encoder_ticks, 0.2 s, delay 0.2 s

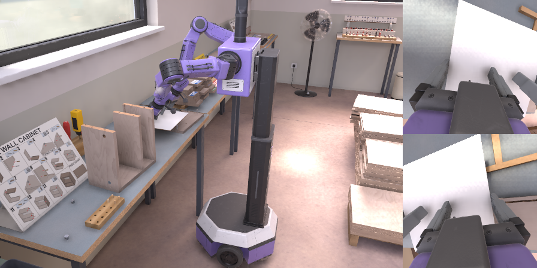R joints 121 -12 31 106 54 31 -44, 477 9 891, 45 12 -88, -8 -98 -17, 94. L joints 103 53 44 119 37 45 -105, 488 192 890, 43 -18 -89, -5 -98 18, 94. Torso joints 829. Base. Camera -264 1873 1663, 24 -87 -42, -96 -27 1
3429,1906,2401,3257,2661,2398,1544,94,3223,2656,2553,3401,2471,2561,849,94,829,0,0,2048

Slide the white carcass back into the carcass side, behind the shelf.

3413,1914,2434,3253,2635,2419,1550,94,3224,2682,2551,3421,2467,2538,850,94,830,0,0,2048
